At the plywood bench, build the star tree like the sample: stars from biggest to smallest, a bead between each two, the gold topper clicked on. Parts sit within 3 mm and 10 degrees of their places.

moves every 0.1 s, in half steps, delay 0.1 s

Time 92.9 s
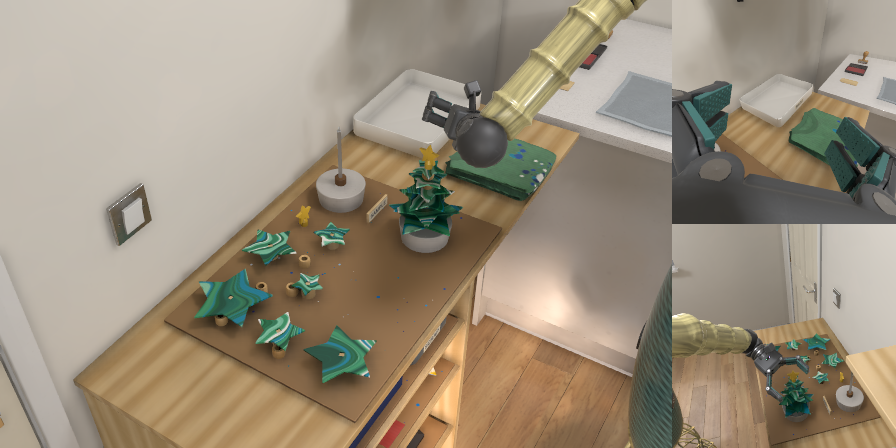C541 R555719588497534594595529492112e644628575

hold
R500496500
R500490500e500490500
R500480498e498478500
R500470498e498468500
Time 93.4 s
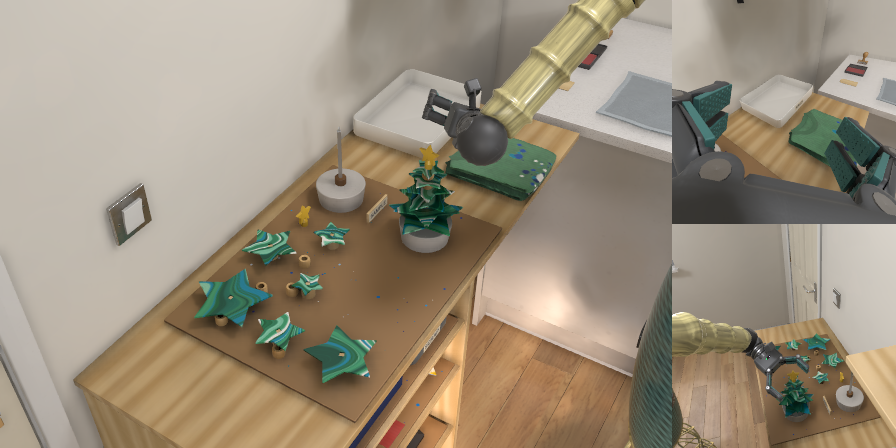C541 R555717588497534594595529492112e644627575

R500462498e500462500
R500454500e504458500
R500448500e506456500
R500450500e504456500
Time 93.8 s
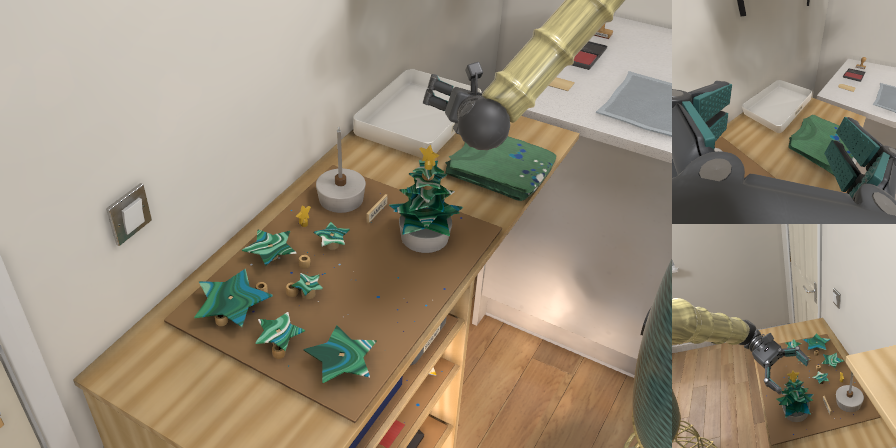C541 R555708588497534594595529492112e644619575

R500454498e502456498
R500460498e498460500
R500460500e498460500
R500458500e500458500
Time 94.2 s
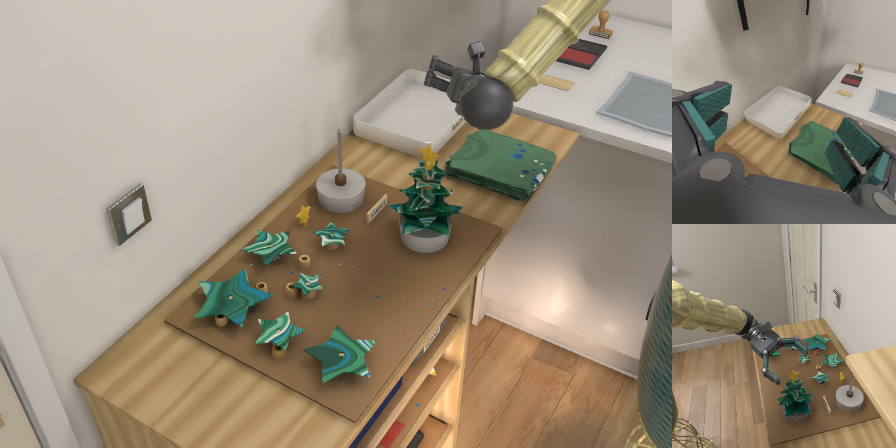C541 R555698588497534594595529492112e645610575

R500458500e500458498
R500460498e498460500
R498458498e498460500
R498460500e498460500
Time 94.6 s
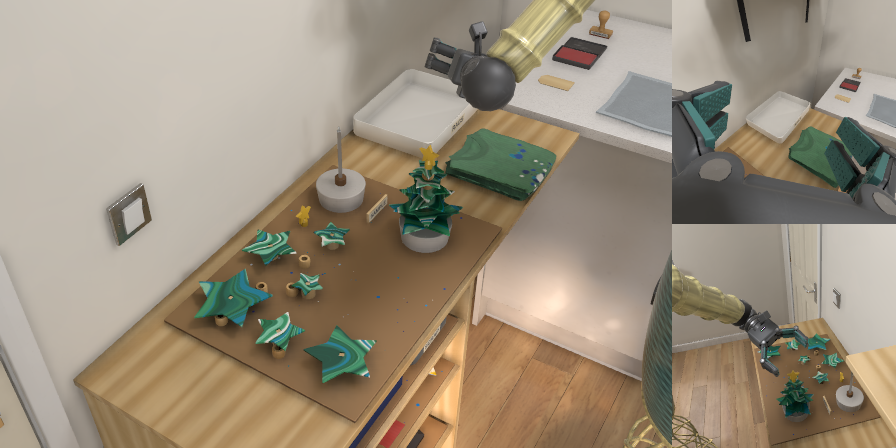C541 R555689588497534594595529492112e645601575

R500460500e500460500
R500458500e502460500
R500460498e500460500
R500462498e498460500
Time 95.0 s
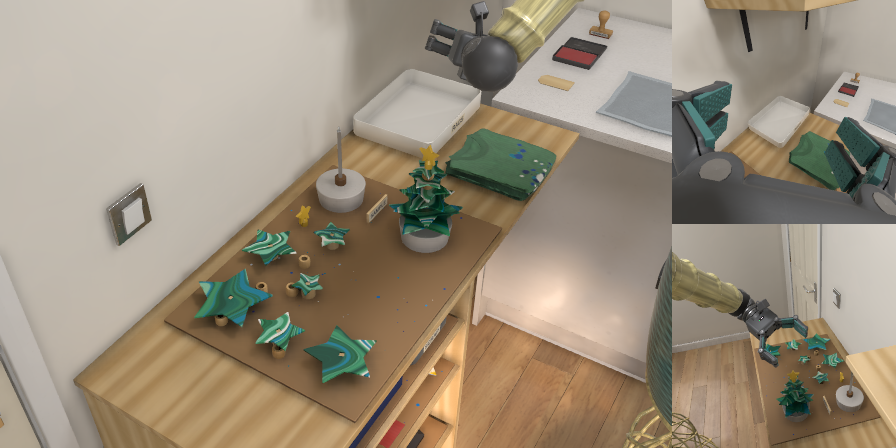C541 R555680588497534594595530492112e645592575

R500460500e500460500
R500460500e500460500
R500460500e500460500
R500460498e500460500
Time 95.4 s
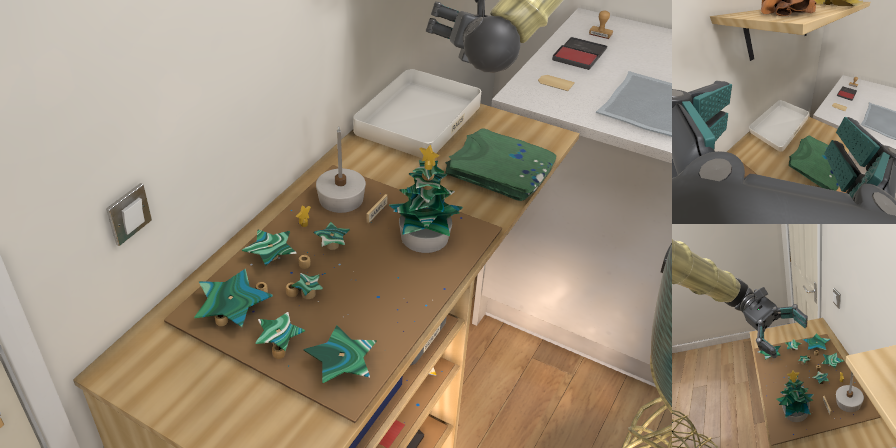C541 R555671588497534594595529492112e645583575

R500460498e500460500
R500464498e498462502
R500470500e492464502
R500480500e492472502
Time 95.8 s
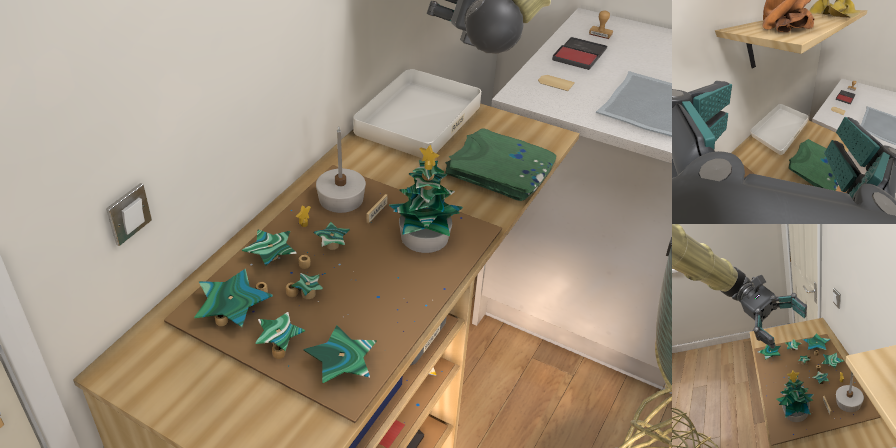C541 R555663588497534594595530492112e645574575

hold
R500498500
hold
hold
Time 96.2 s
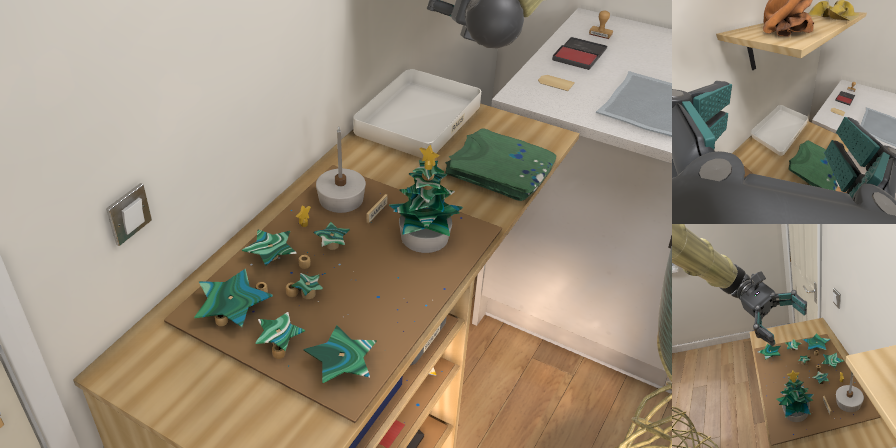C541 R555661588497534594595529492112e643571575

hold
R482508495498492500494
R466518492496482498500
R450528491496472496500
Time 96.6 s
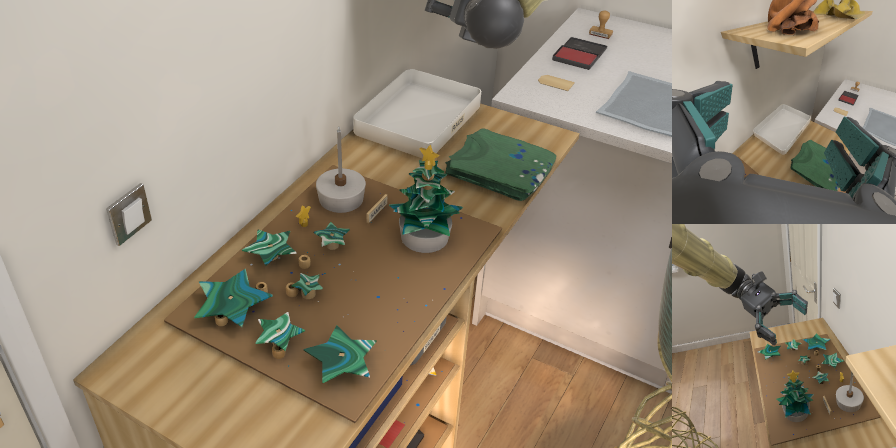C541 R552663587493535593596529496107e643571576

R438534490496466496500
R435536488494464496500
R433538486494462494500
R431538486494460494500
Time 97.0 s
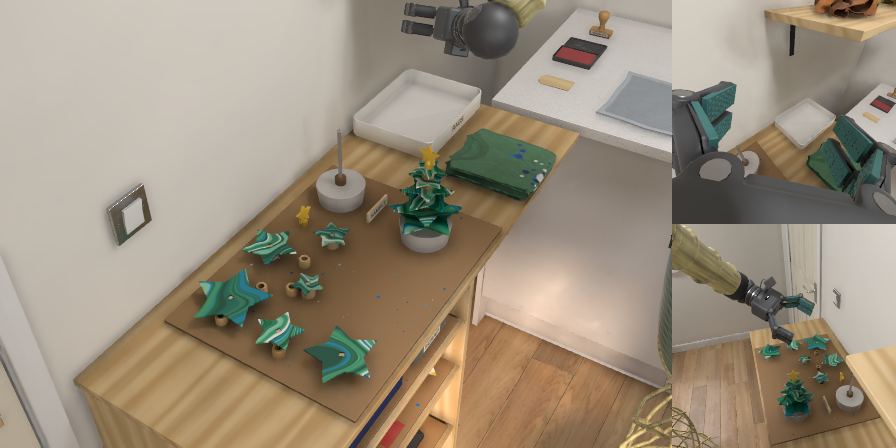C541 R539670585472539588595526518106e640575579

R431538486494460494500
R433538486494460494500
R433540484496462494500
R435540482496462494500
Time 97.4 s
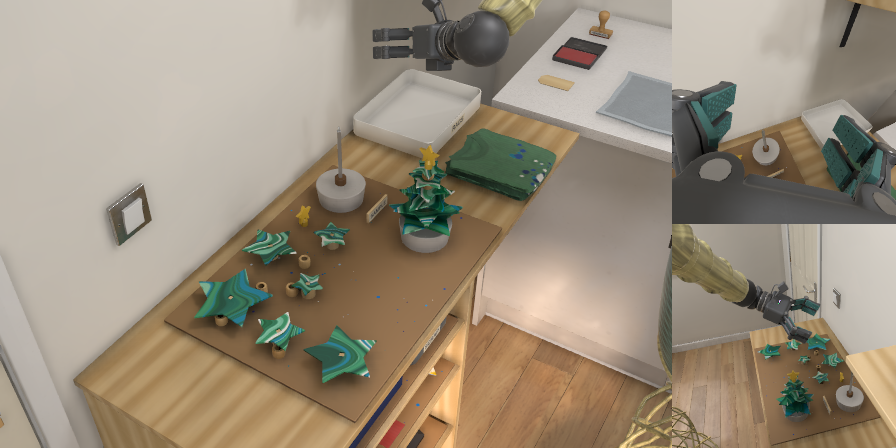C541 R524679582451544575587522544106e637581585

R435540480496460494500
R435542478496460492500
R437544476498460492500
R439546472498462494500
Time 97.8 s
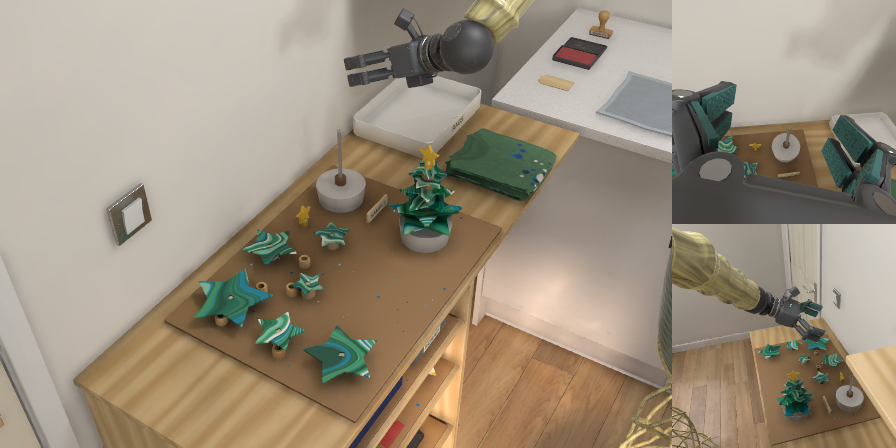C541 R510688578435548558573518566106e633588591

R442548471498462494500e477534519
R444550467498462492500
R446552463498462492500
R446552461500462492500
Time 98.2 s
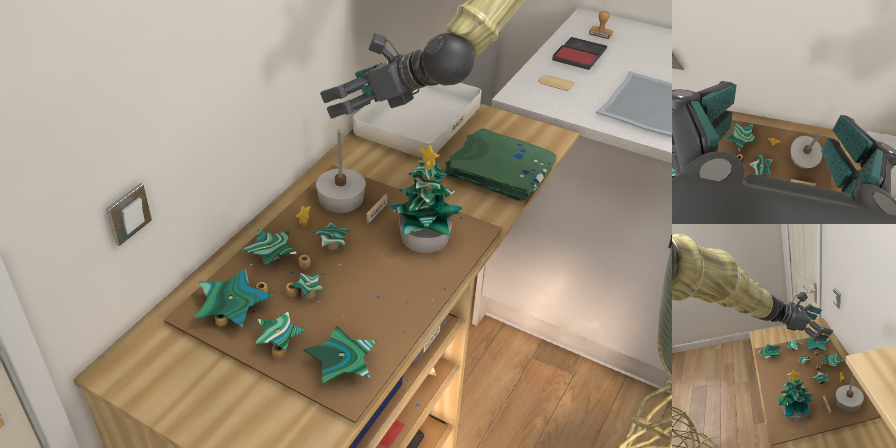C541 R497698572424553538553515584106e627596594

R448554459500460492500
R449556455500460492500
R451556455502462494500
R451554455502462494500e454536493
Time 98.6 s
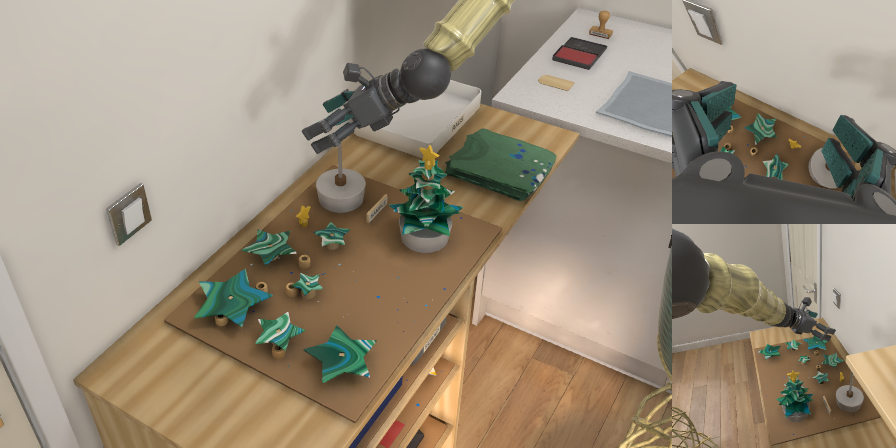C541 R485710563420557516528512595106e618604596

R451556455502462492500e451532487
R451556455502462492500e447536485
R451556455504464494500
R451556455504464494500
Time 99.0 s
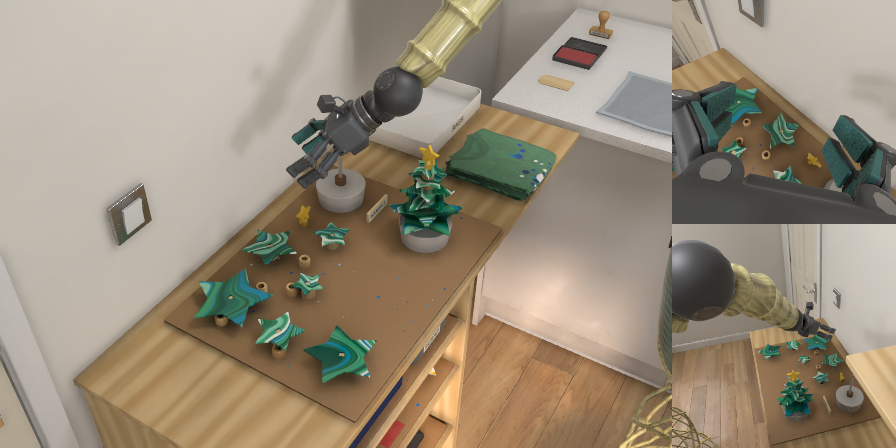C541 R474723553421561496501508600106e607611593

R451556455504462494500
R451554455506462494500
R451554455506464494500
R451556455506464494500
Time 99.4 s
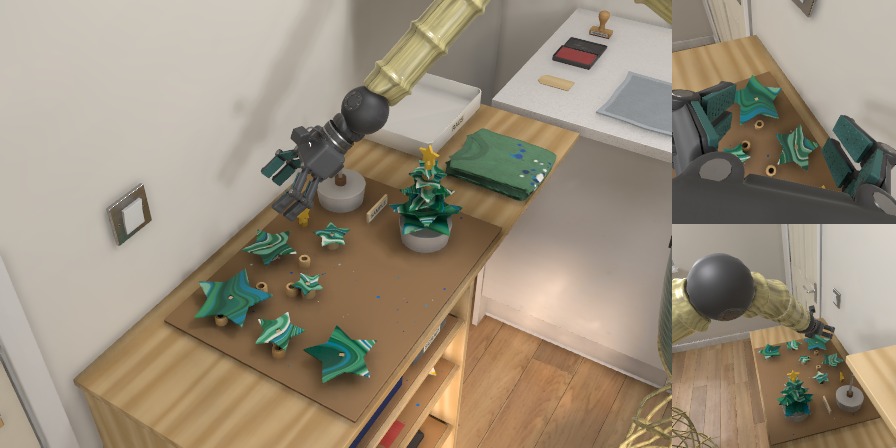C541 R464735544428565477474505596106e595620588

R451556455506464496500
R453554455506464496500
R454554459506466496500
R460556464506474498500
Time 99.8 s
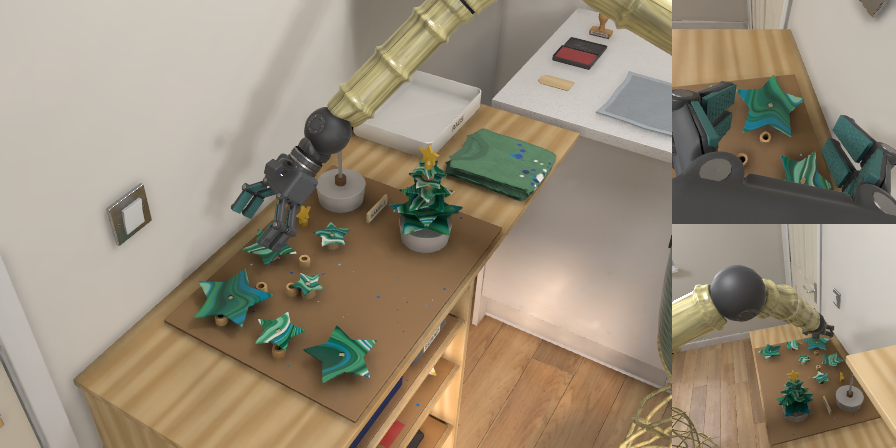C541 R451749534440570460446502584106e578634576

R468556468504482500500
R477546479502490500500
R487532489
R494516494
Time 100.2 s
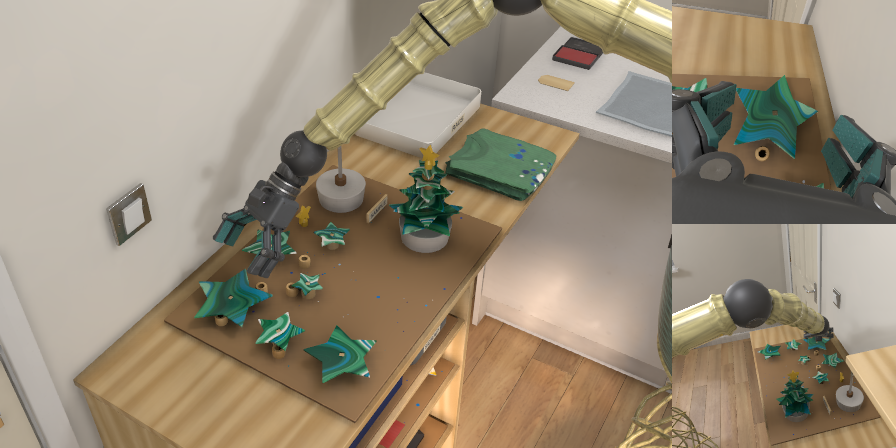C541 R446758529445571456438500579106e572644571

hold
hold
hold
R498518494
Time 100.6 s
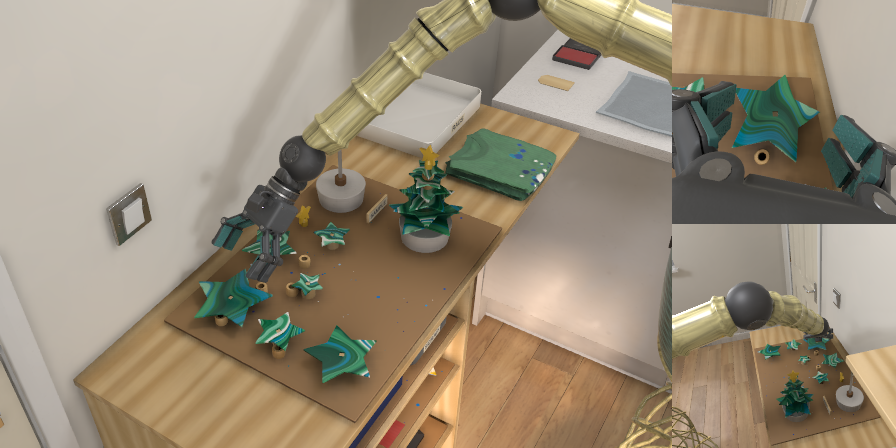C541 R446760529444571457439500579106e571646571

R495536488
R493548484500498500500
R491544485
R495540486
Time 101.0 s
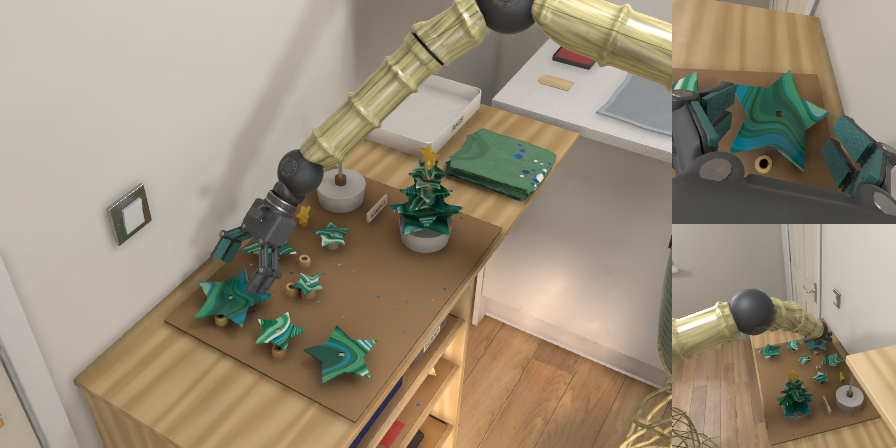C541 R444768526445571456438500578106e569651570

R495532490
R494522494
R494514496
R498508500
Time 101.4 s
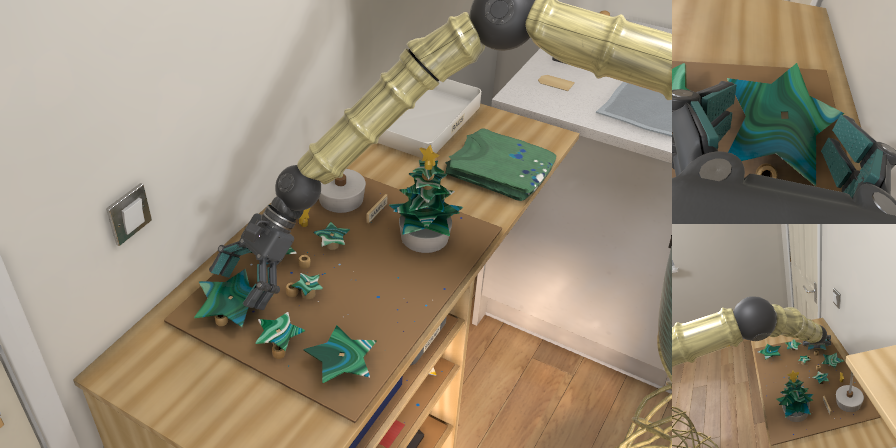C541 R443774524445571456438500578106e567658568

R500502500
hold
R500498500500500500477
hold
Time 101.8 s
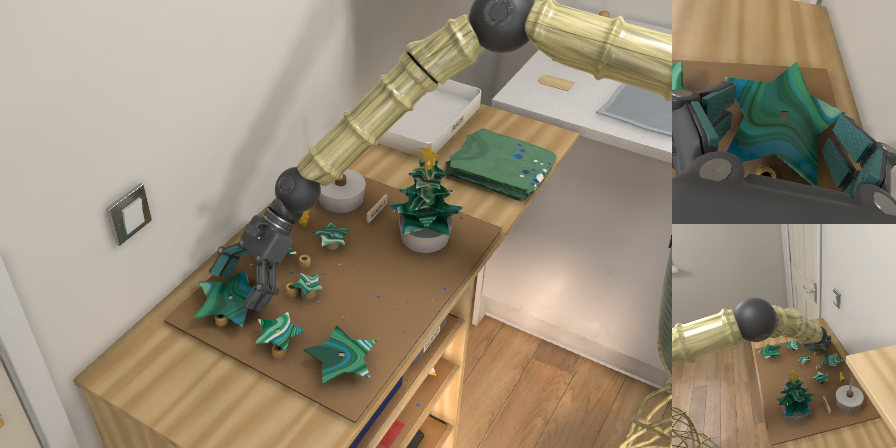C541 R443775524445571456438500578106e566659568

hold
hold
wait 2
R508480504500502500500e511484515
R517460513500506500500e519462523
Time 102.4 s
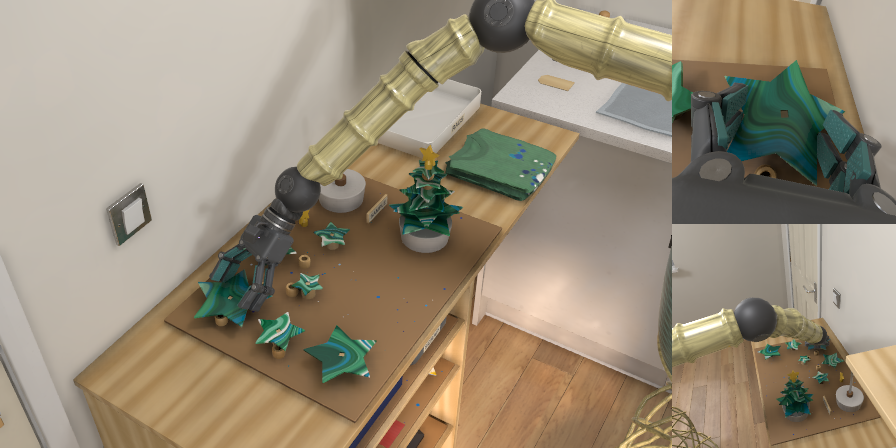C541 R443775524445571456438500578088e567659568

R525456521500514500500e523446521
R531464522500522500500
R534470528500530500500
R536472532500534500500
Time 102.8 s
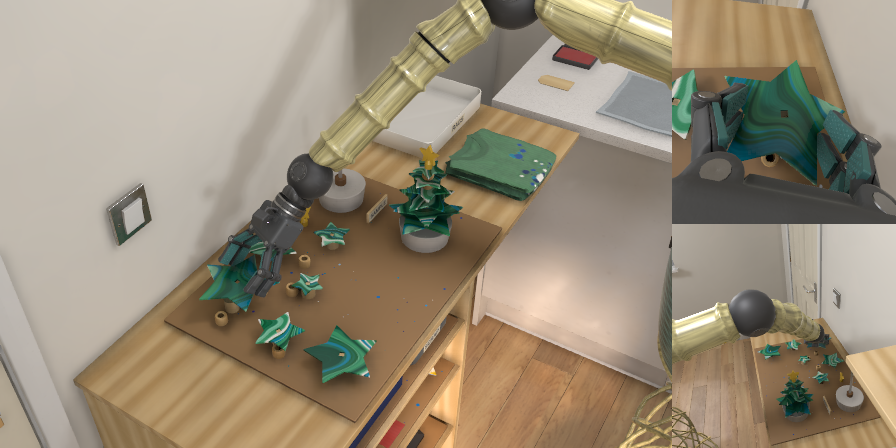C541 R448766528440571462447500585088e571649573

R540472534500536500500
R540470534500538500500
R540470532500536500500
R540470532500536498500
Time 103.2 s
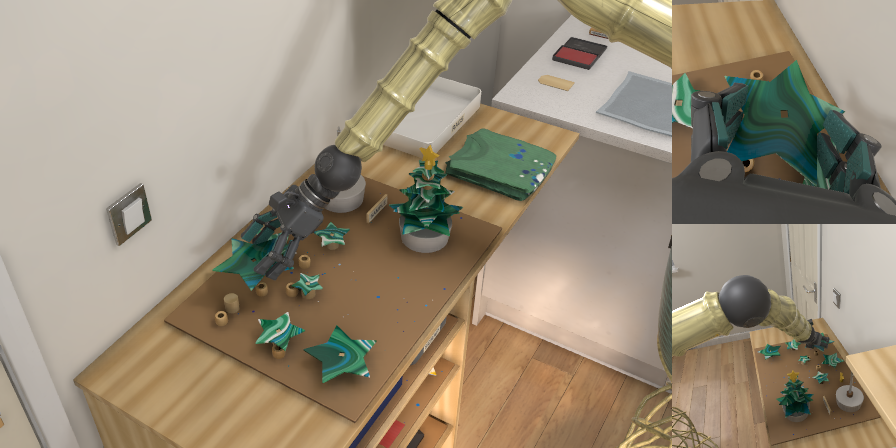C541 R456760535432570480472500596088e577637576

R538470530500536498500
R538472530502538500500
R540472532502538500500
R540470532500536500500e513452483
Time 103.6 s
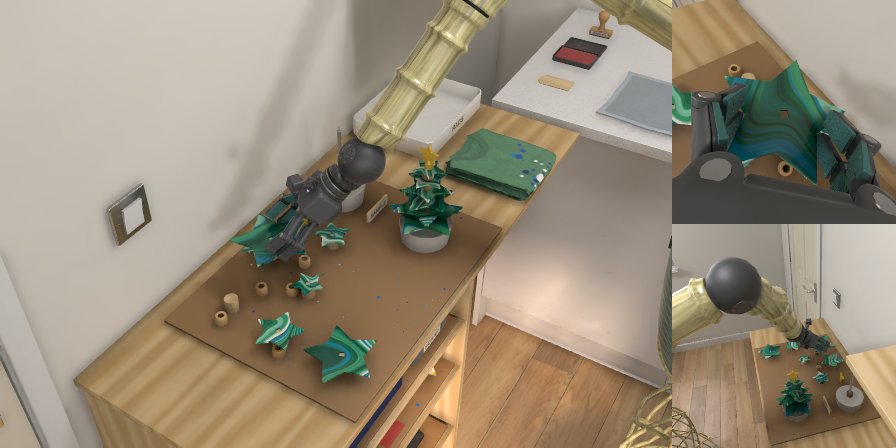C541 R465754542429570499499500600088e582626576

R540470532500536500500e509452477
R540470532500538498500e509456477
R538470532500538498500e509458477
R538472532502536500500e507460474
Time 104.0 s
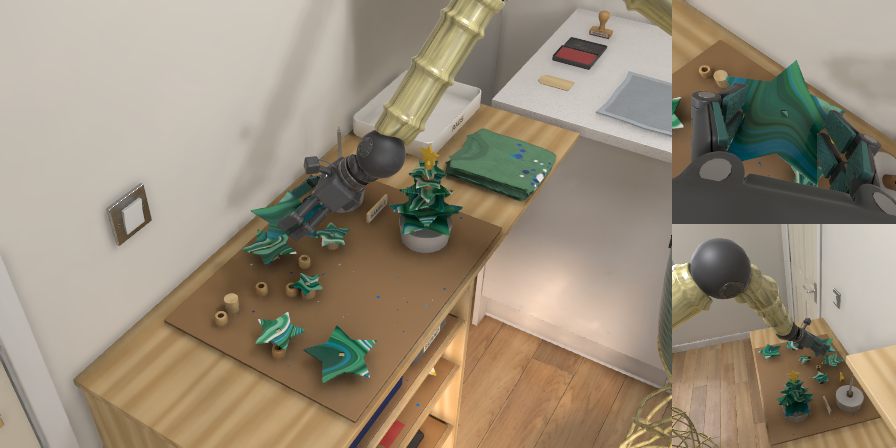C541 R475747550432570519527501596088e585617574

R538472532502538500500e507464476
R538472532500538500500e507468478
R536474534500538500500
R532474538500538498500
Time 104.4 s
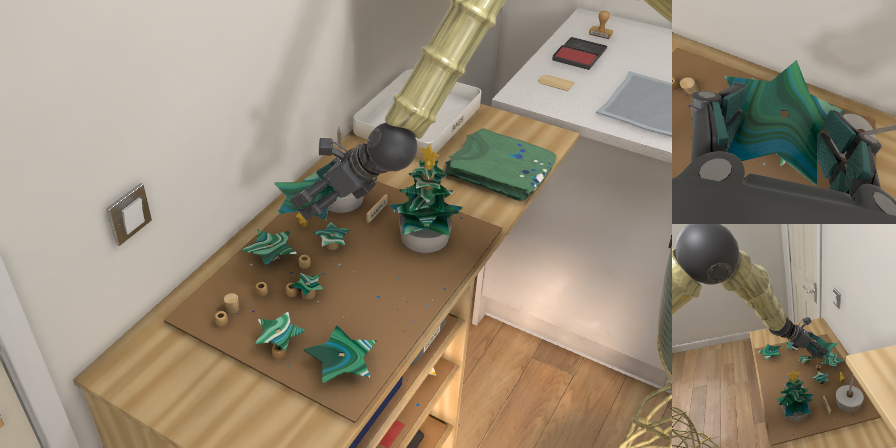C541 R484741557440570537553501585088e588609570

R530476542500538498500
R528478542502536500500
R524480543502536500500
R521482545500538500500
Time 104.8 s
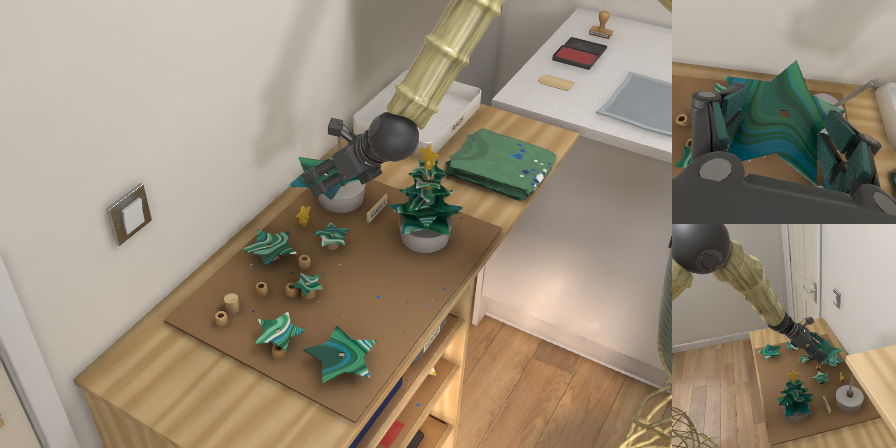C541 R491736566452571552574500567088e589604567

R519482547500538500500
R517484549500538500500
R515486551500538500500
R515488551500536500500e496504498
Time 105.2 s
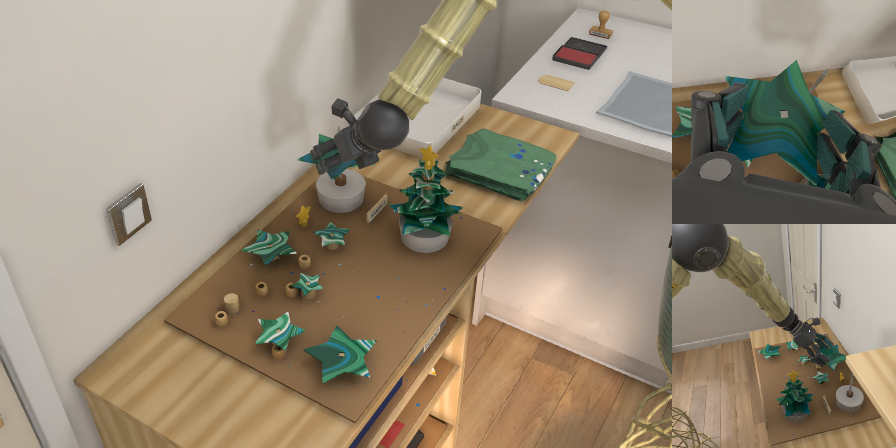C541 R496732577469571564590500543088e590603567

R515486551500536500500e496506500
R515484551502538500500
R517486551502538500500
R517488551500536500500
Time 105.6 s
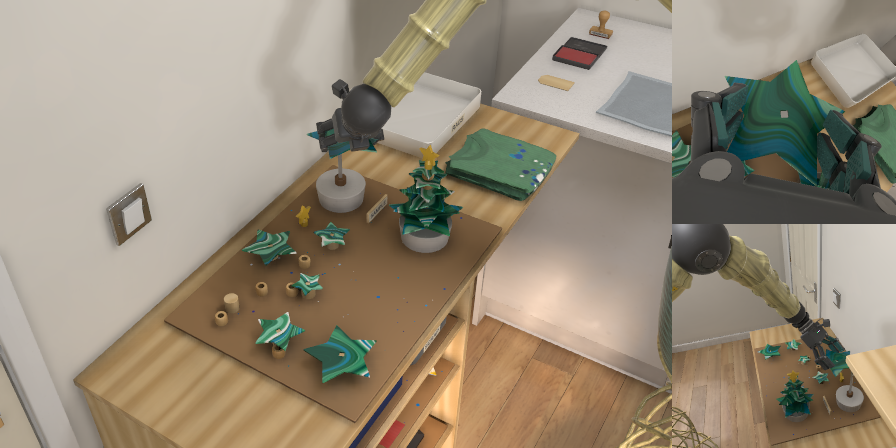C541 R500729588488571570599500516088e590605568

R515488549500534500500
R515488545502532500500
R512498535502526500500
R508508527500520500500
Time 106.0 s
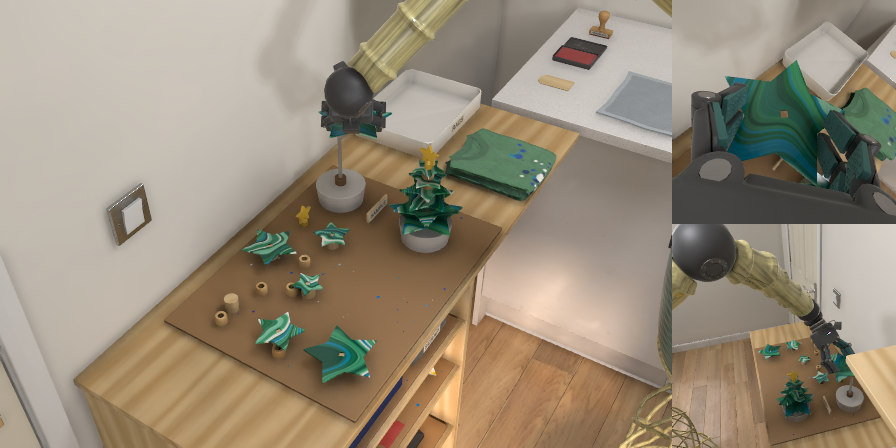C541 R503727599507571570599500490088e589608571

R505520516500512500500
R502524506
R500518500502502500500
hold
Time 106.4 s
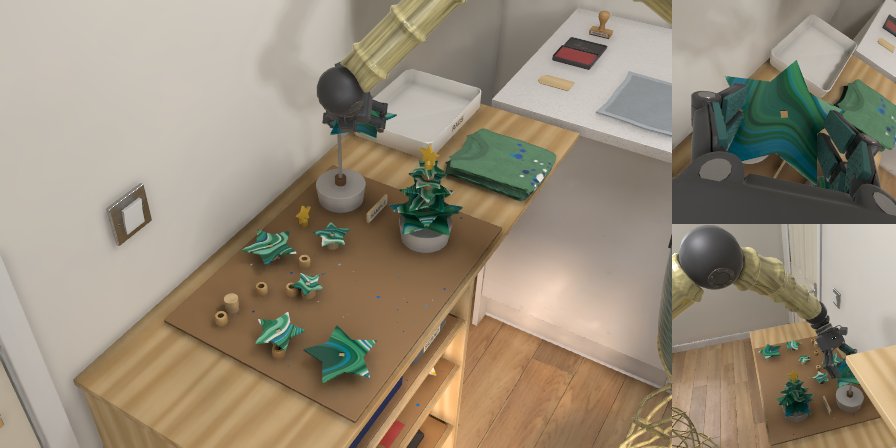C541 R505731603514571569598500480088e587612572

R500498498500500500500
hold
hold
hold
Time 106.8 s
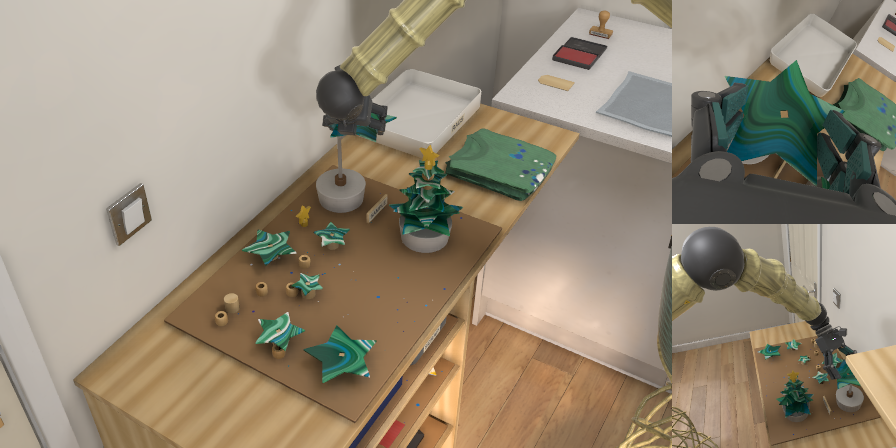C541 R505731603515571569598500479088e587613572

R478492495
R456486491
R450488491
R456496491
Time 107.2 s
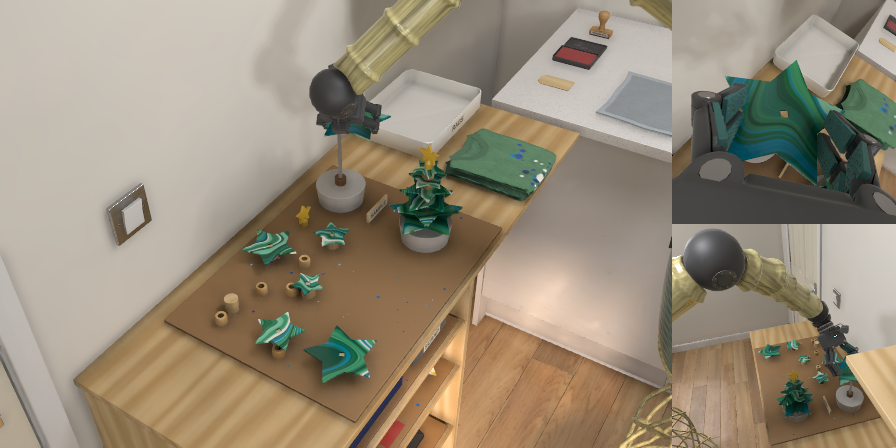C541 R500730602515571569598500479088e585614571

R470506494
R486512497
R496510500
R500504498
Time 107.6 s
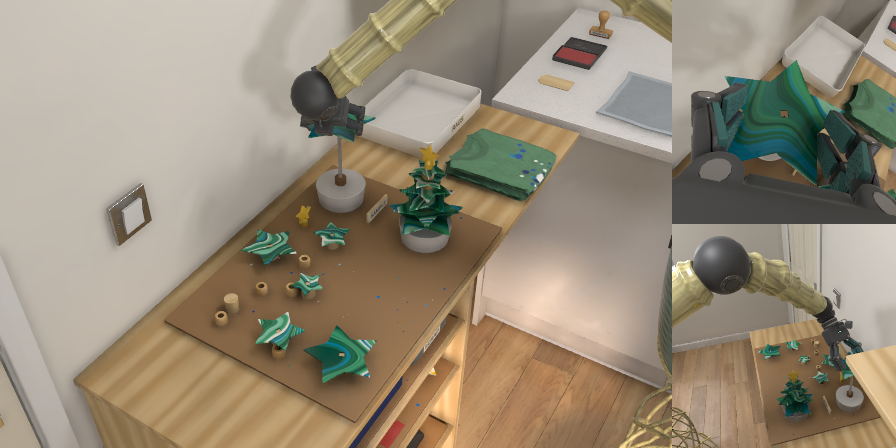C541 R493731601515571569598500479088e581619568

hold
hold
hold
hold
R502502500
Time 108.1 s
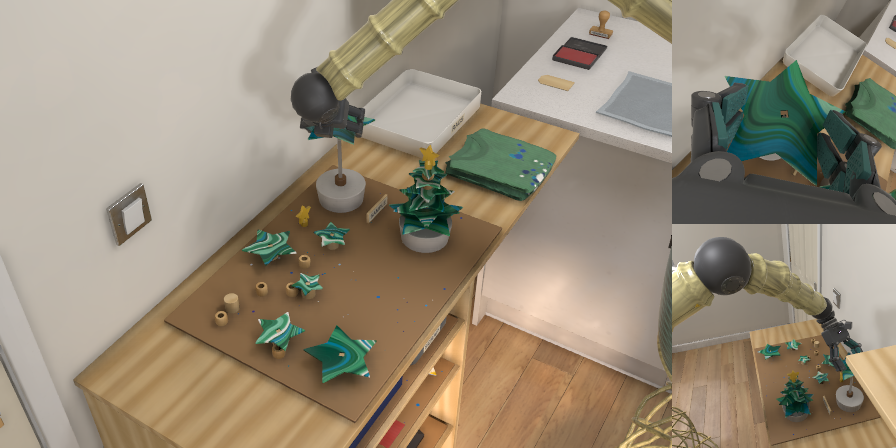C541 R493731601514571569598500479088e580619568

R504506500
R504508502
R502508502
R502508500
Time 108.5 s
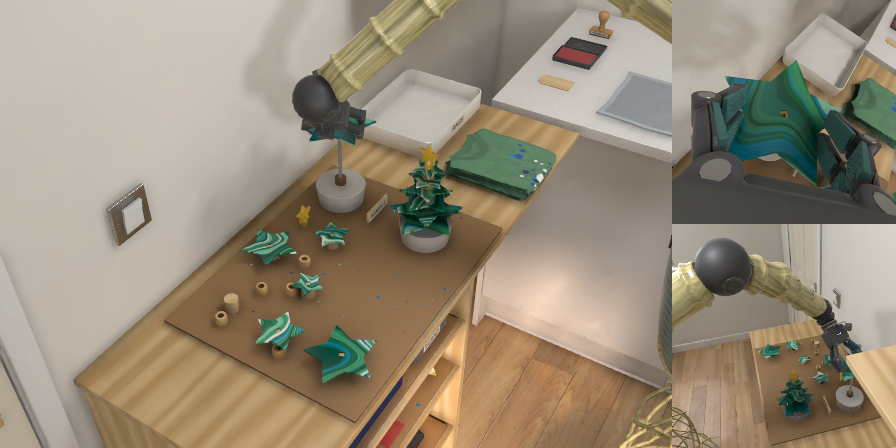C541 R494733601515571569598500479088e580619569

R502508500
R500508500
R500508500
R500510500
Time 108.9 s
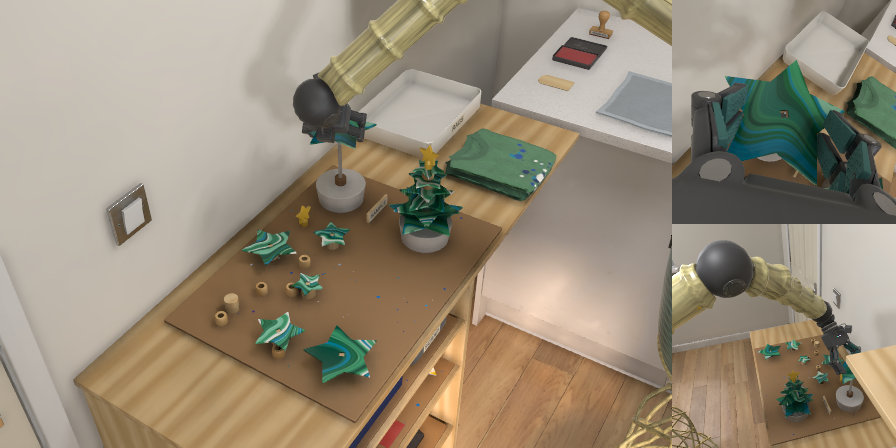C541 R494735601515571569598500479088e580621569

R500510498
R500506498
hold
hold
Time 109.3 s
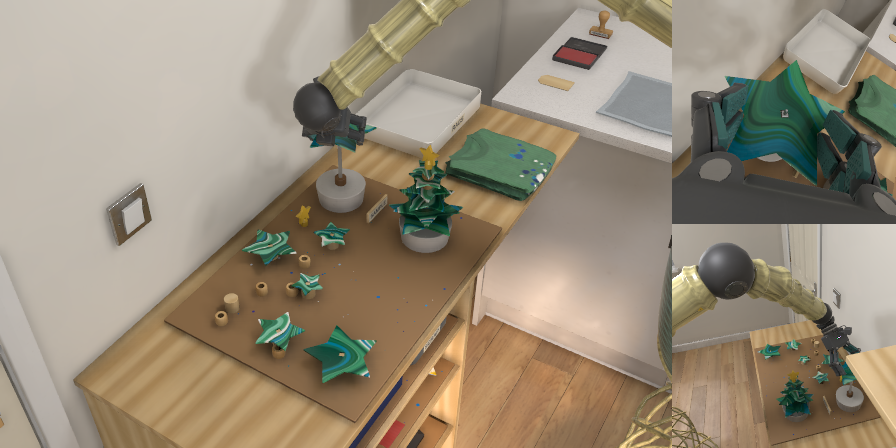C541 R494737601515571569598500479088e579622569

R500518500
R500540500
R500558500
R500566498
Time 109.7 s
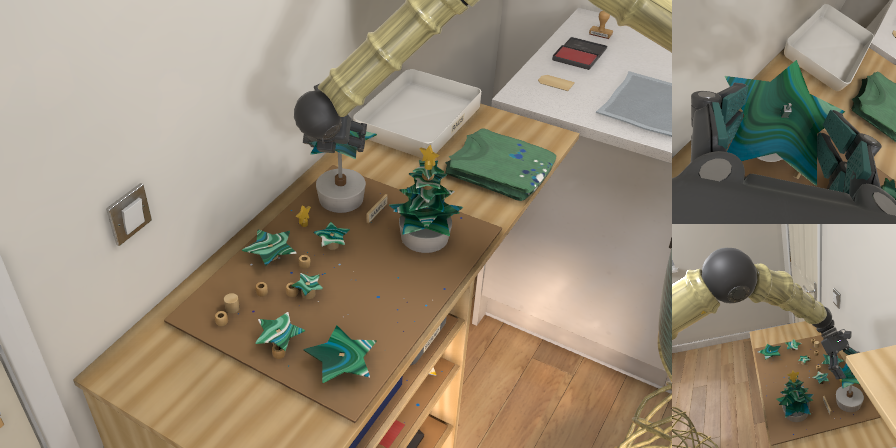C541 R494742602515571569598500479088e578625569

R500570498
R500570500
R500564500
R500556498
